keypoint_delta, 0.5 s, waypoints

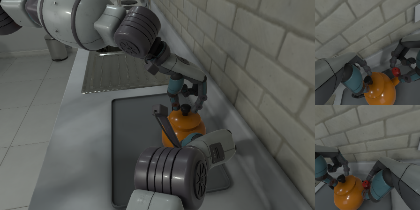R 100 402 357, -13 71 69, 98 0 18, 19, tips 21 31 153, 23 86 154, 8 54 93. L 78 370 468, 3 100 0, -95 3 -30, 11, tips 8 -36 153, 37 -79 155, 9 -56 87. Camera 520, -1 62 79, 100 1 0

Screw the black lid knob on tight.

R500500500504500500495499498t500500500i500500500m500500500 L500500499510499504489500498t516493498i488508499m500500500
